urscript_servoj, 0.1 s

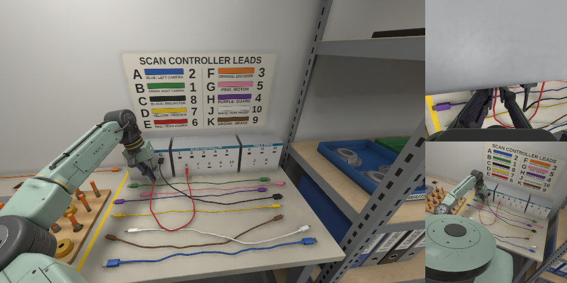R joints -62 97 78 79 -107 -97 -20, 774 165 49, 3 -24 -97, -1 -97 24, 11. Torso joints 598. Base. Camera 246 -10 491, 86 -10 -49, -11 -99 0
servoj([-1.0873, 1.6897, 1.3620, 1.3819, -1.8718, -1.6875, -0.3515])
rq_move(232)
set_torso([0.598])
set_base([0.000, 0.000, 0.0000])

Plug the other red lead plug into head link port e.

servoj([-1.0873, 1.6880, 1.3580, 1.3781, -1.8662, -1.6798, -0.3452])
rq_move(255)
set_base([0.000, 0.000, -0.0001])
